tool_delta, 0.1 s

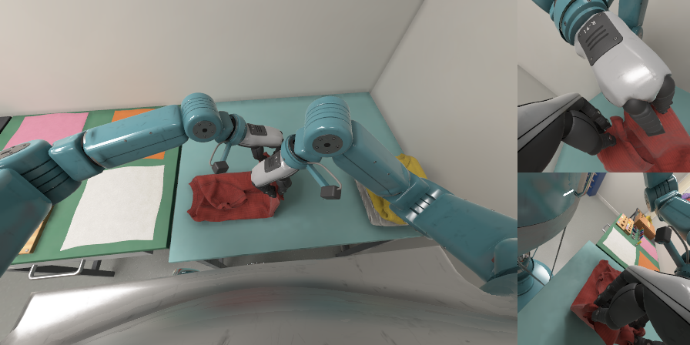R 37 432 196, 20 98 1, -98 20 5, 1, tips 13 33 125, 21 48 125, 4 50 126. L 35 433 289, 20 98 2, -93 19 -30, 1, tips 16 -35 125, 22 -53 126, 5 -51 126. Base. Head -6 60. Camera 577, 0 87 50, 100 0 0

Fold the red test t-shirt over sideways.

R502529491504499500499t507543478i497475486m501484491 L492527491504501500499t505459479i496528485m500516491 B500500500
